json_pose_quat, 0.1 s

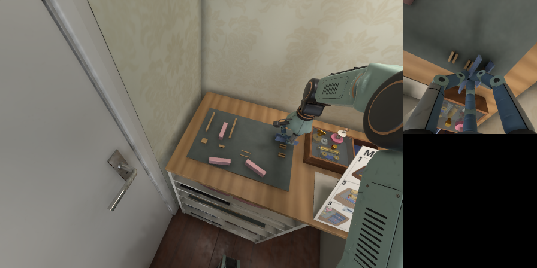R 556 53 71, 0 0 -100, 100 0 0, 1, tips 0 -10 146, 6 5 145, -6 5 146. Base. Camera 40 236 699, 54 20 -82, 36 -93 0
{"arm": {"position": [0.556, 0.053, 0.071], "rotation": [0.000, 0.707, 0.707, 0.001], "gripper": 0.001, "thumb": [0.000, -0.010, 0.146], "index": [0.006, 0.005, 0.145], "middle": [-0.006, 0.005, 0.146]}, "base": [0.000, 0.000, 0.000]}

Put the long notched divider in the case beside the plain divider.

{"arm": {"position": [0.556, 0.052, 0.086], "rotation": [0.000, 0.704, 0.710, 0.001], "gripper": 0.000, "thumb": [0.000, 0.004, 0.139], "index": [-0.007, -0.004, 0.137], "middle": [0.007, -0.006, 0.136]}}
